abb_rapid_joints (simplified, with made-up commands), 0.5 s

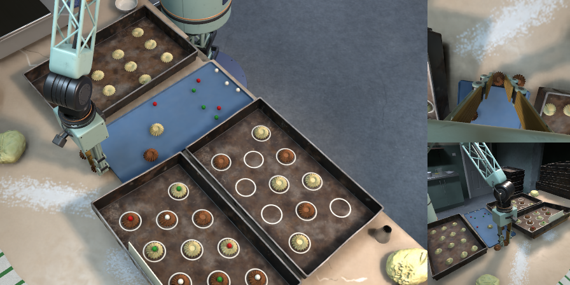R joints 92 55 88 0 37 28, -1 -878 896, 0 0 -100, -86 50 0, 36. Torso joints 222. Base. Camera 534 -1454 2111, -16 52 -84, 95 31 1
MoveAbsJ [92.1,55.4,87.6,0.3,37.1,28.0], v10, fine, tool0;
g_MoveTo 36.2;
Set_torso [222.0];
Set_base [0.0,0.0,0.0];

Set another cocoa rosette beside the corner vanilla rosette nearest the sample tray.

MoveAbsJ [90.2,50.5,87.6,0.2,41.9,29.9], v200, fine, tool0;
g_MoveTo 34.7;
Set_base [0.1,0.0,0.0];
